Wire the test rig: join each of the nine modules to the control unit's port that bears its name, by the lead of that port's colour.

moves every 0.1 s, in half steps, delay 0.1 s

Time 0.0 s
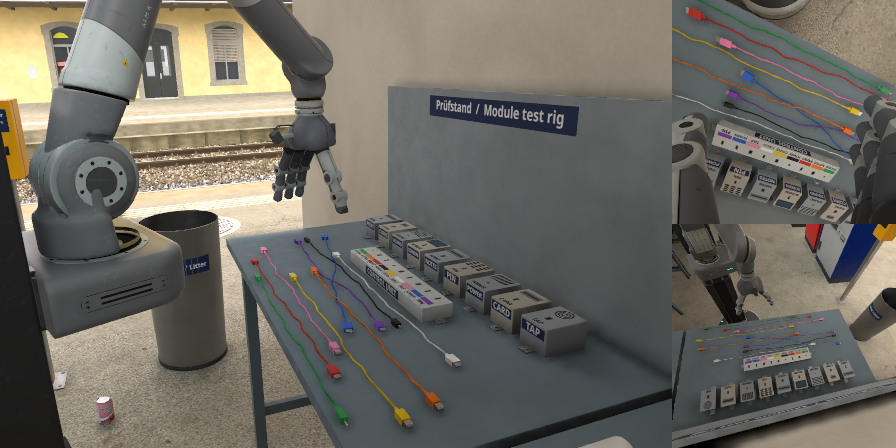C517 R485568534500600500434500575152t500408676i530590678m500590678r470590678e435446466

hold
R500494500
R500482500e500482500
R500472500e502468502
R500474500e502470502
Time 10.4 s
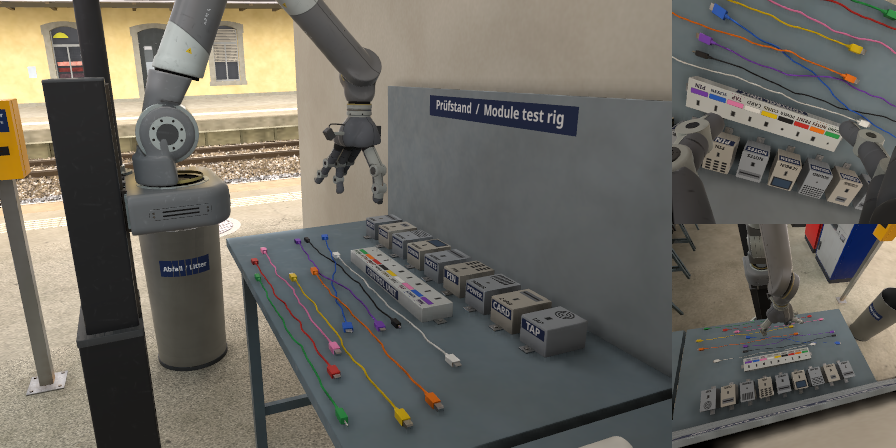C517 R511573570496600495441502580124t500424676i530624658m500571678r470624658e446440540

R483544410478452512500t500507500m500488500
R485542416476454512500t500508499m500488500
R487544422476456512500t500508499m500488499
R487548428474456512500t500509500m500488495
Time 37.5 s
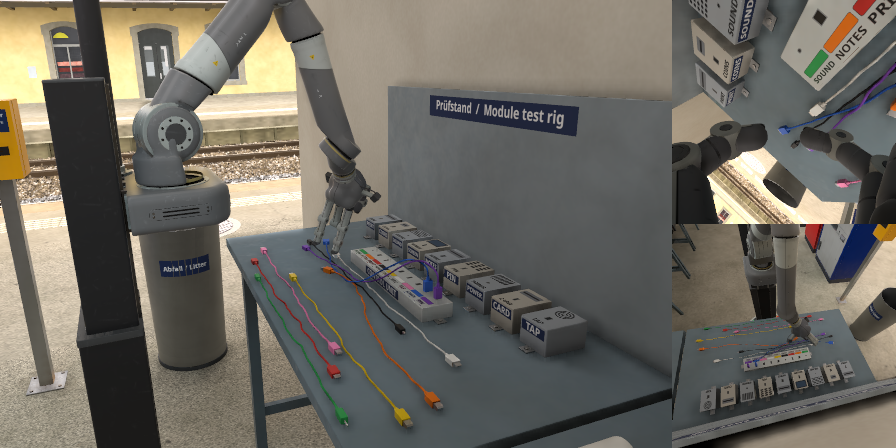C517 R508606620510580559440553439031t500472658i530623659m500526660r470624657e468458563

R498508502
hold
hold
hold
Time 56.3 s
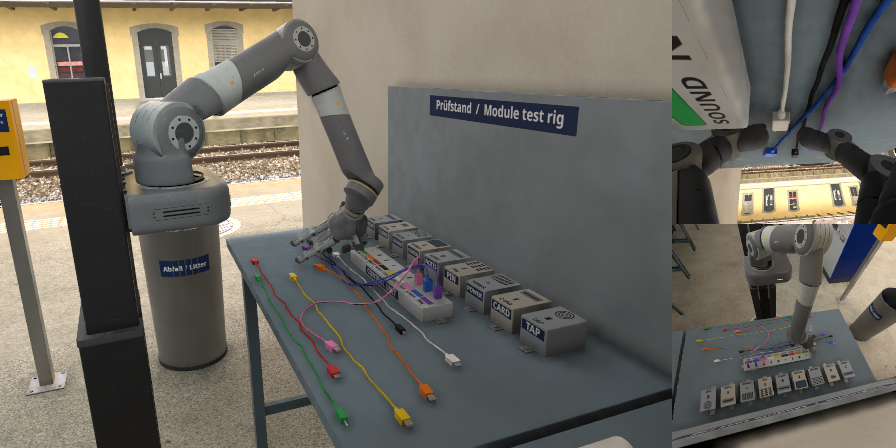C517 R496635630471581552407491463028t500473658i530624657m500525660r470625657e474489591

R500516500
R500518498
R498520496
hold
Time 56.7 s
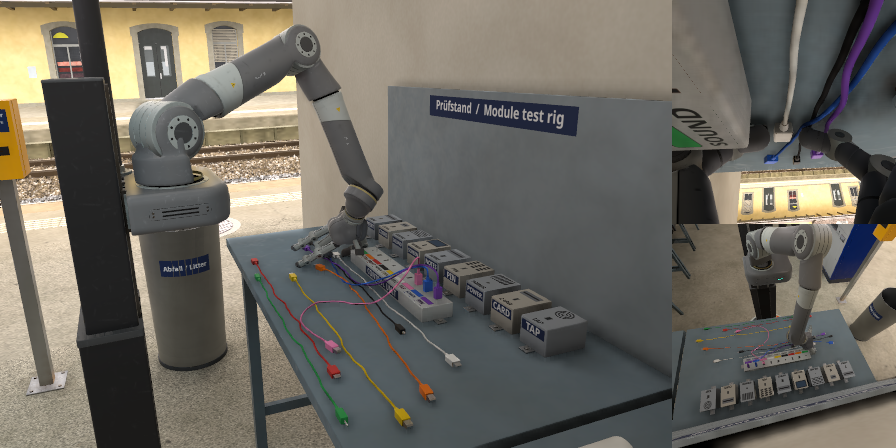C517 R496637631472580552407492463027t500474657i530625656m500524660r470625657e475492592

Rt500498503
Ri500498502
Rt500497503
Rt500502502m500495500
Ri500498501
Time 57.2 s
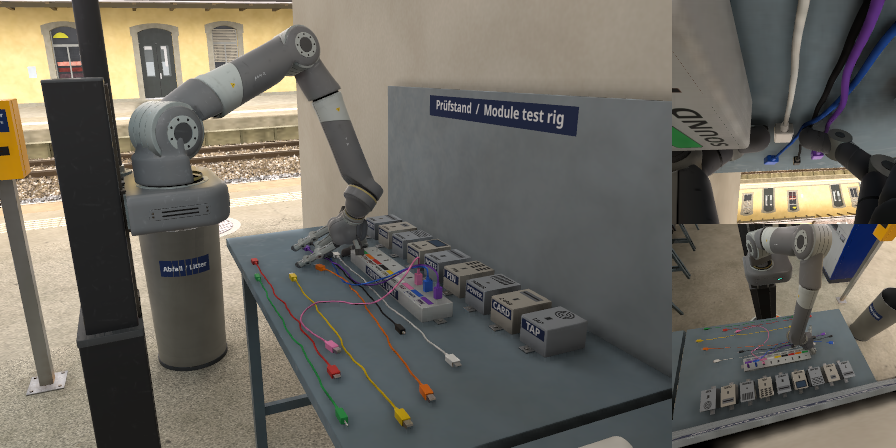C517 R496637631472581552407492463027t500475656i530626656m500525660r470625657e475492592

Rt500503502
Rm500496501
Ri500498502m500496501
Rt500497502m500496501
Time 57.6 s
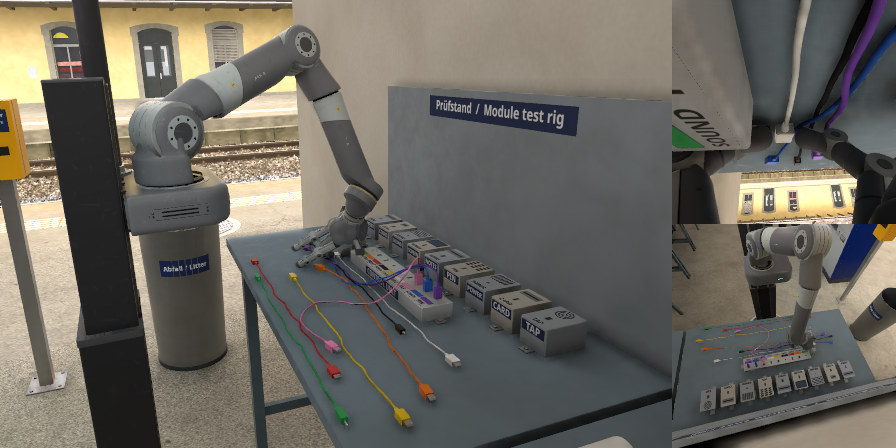C517 R496637631472581552407492463021t500477656i530626655m500521659r470625657e475492592

Rt500500501m500496499r500499501
Rt500508497i500495504m500485492r500494505
Rt500516493i500493506m500475484r500493506
Rt500520491m500470480r500492506
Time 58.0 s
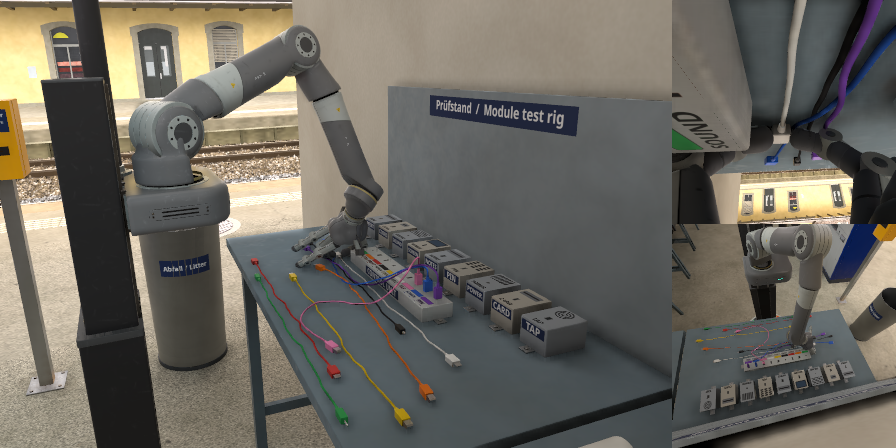C517 R496638631472581552407491463013t500478655i530626655m500515657r470622659e475492592

R496506496r500492506
R496494496t500520491r500492506
R498470498t500521489i500493506m500470479r500492505
R500444500502500498500t500521488i500492506m500468478r500492505
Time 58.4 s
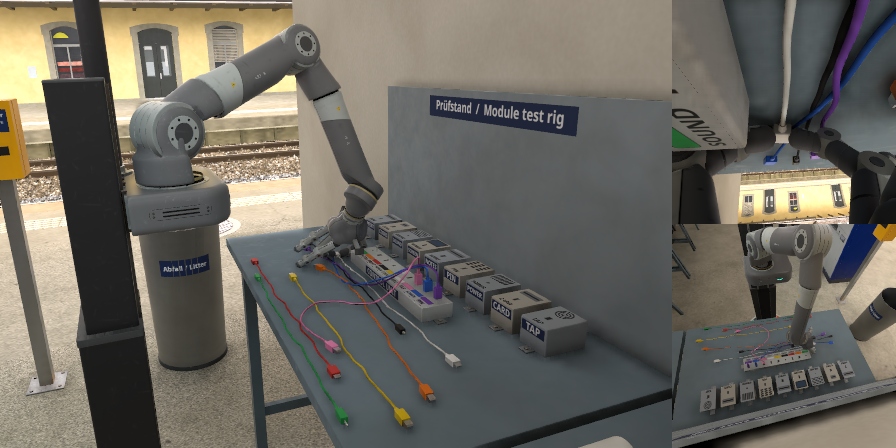C517 R496636630471581551407490464011t500480656i530622659m500515659r470612667e475491592

R500450500t500519489i500492506m500470480r500492505
R498476500t500516492i500492506m500474484r500492505
Rt500514493i500492505m500478487r500492505
Rt500511495i500492505m500483490r500491504
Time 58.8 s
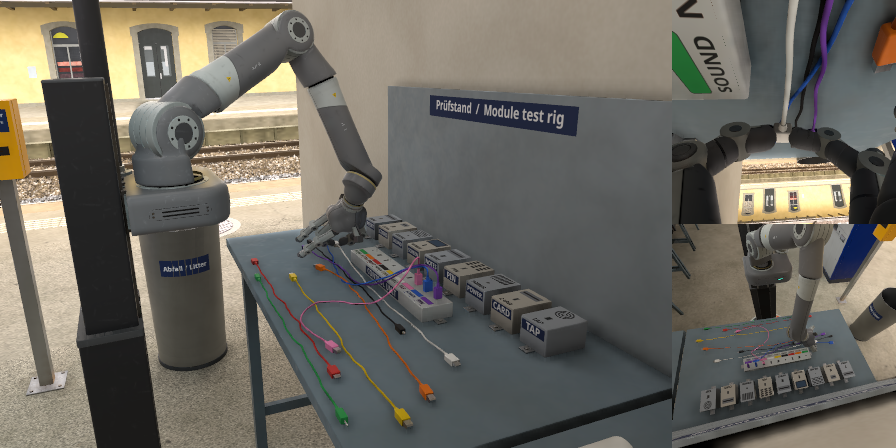C517 R495628630472581552407492464011t500481657i530613666m500515659r470604672e471483589

Rt500510495i500492505m500484491r500493503
Ri500492505
Ri500492505r500498501
R504486500496500498500i500491504
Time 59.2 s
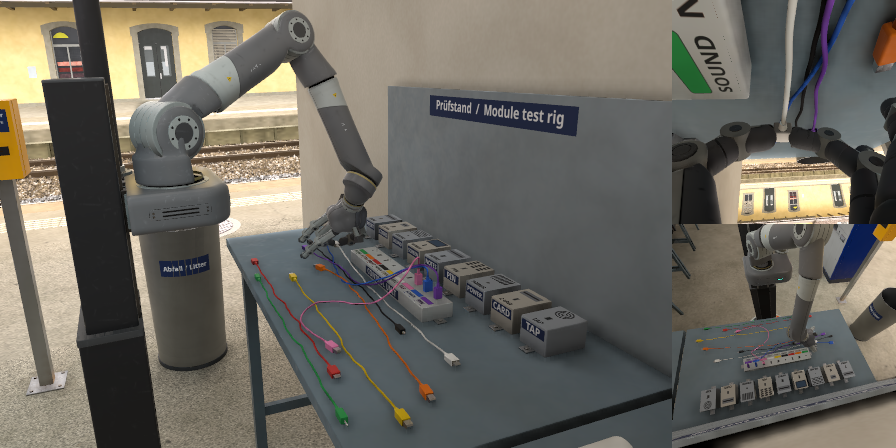C517 R496628630472581552407492464011t500480657i530603672m500515660r470595676e472483589

R506462500490500494500
R510432498482498490500t500511494i500495502m500483490e432442511
R516408496472496486500
R524396486462496481500t500513493m500479488r500501500
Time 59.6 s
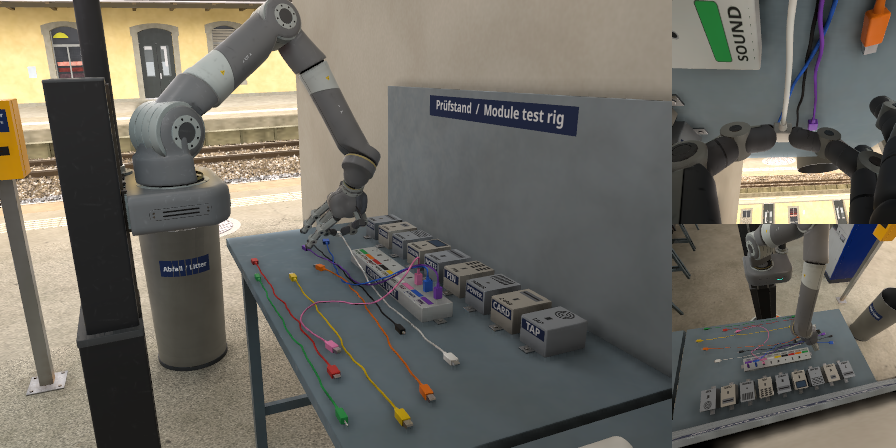C517 R498617630476587543407493463011t500480657i530595676m500515660r470594677e464476590

R536394469456496477500t500515491m500476485
R549412449452498475500t500517490m500473482
R557436431450498475500t500519488m500471479
R561458421448498475500t500521486m500468476
